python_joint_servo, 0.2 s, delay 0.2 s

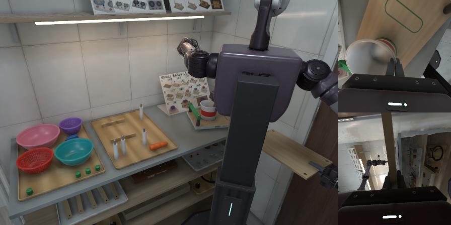R joints -48 46 -15 62 18 89 -56, 150 -387 44, 70 71 0, 0 0 -100, 12. L joints 93 25 -122 91 -61 -3 -61, 492 137 115, 7 6 -100, -60 -80 -9, 3. Torso joints 857. Base. Camera -909 110 823, 85 21 -48, 26 -97 2
right.servo_j([-0.838, 0.805, -0.253, 1.079, 0.311, 1.558, -0.979])
right.gripper.move(0.012)
left.servo_j([1.630, 0.433, -2.132, 1.592, -1.063, -0.047, -1.060])
left.gripper.move(0.003)
torso.move(0.857)
base.move(0.000, 0.000, 0.000)

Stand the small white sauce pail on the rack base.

right.servo_j([-0.821, 0.800, -0.266, 1.062, 0.308, 1.563, -0.982])
right.gripper.move(0.000)
left.servo_j([1.617, 0.430, -2.133, 1.582, -1.056, -0.056, -1.066])
left.gripper.move(0.000)
torso.move(0.861)
